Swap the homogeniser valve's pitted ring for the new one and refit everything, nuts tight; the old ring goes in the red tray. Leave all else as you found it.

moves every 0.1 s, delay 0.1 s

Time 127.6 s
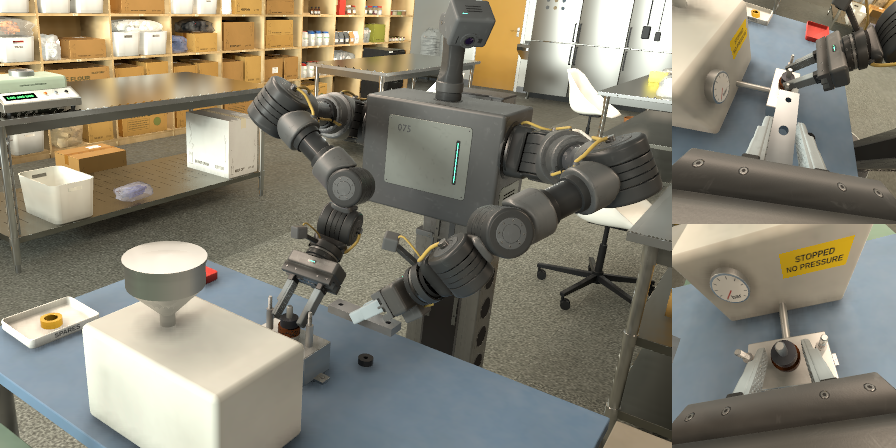C520 R488645509459567438417500555042e477558576 L520628488438564545559500581032e619561490

R500500500500500500490
R500500500500500500490
R500500501500500500490
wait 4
R500493501
R501487501
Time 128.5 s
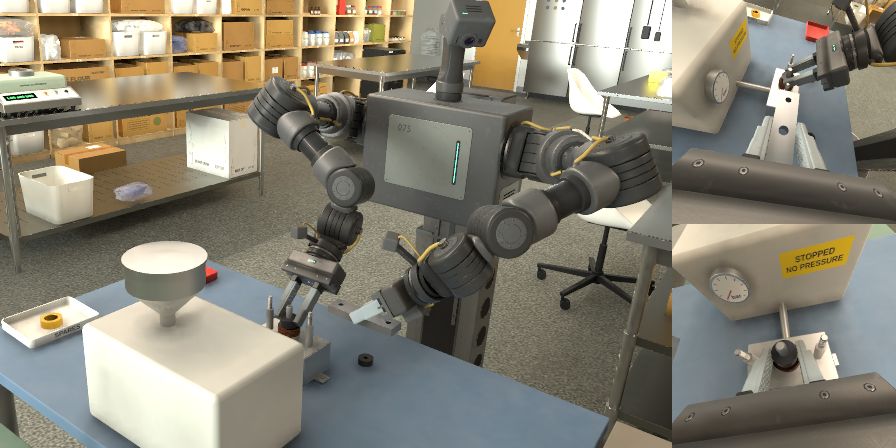C520 R488645509459567438417500556033e477558576 L520628488438564545559500581032e619561490

R502482504
R506483510
R512488521
R518495531e515487497
R522507538e531487491
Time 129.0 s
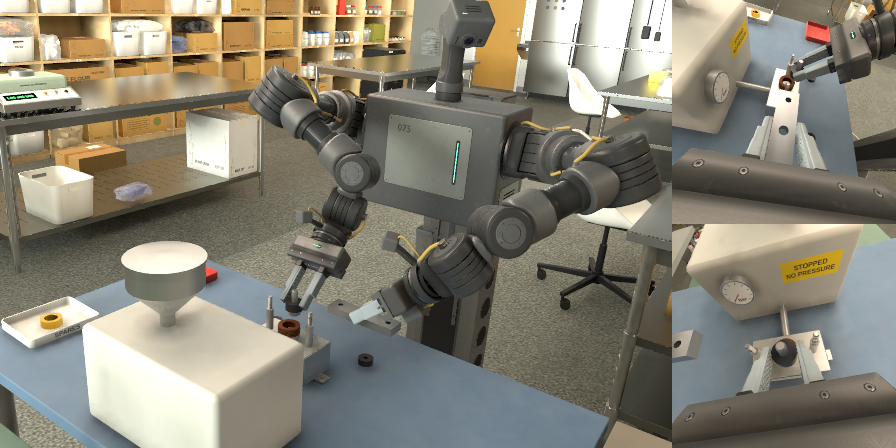C520 R491639515459567438417500555033e477553578 L520628488438564545559500581032e619561490

R522517539e536494487
R516532529e528515485
R509543516e519535484
R502545505e511539487
R500537501e501537492
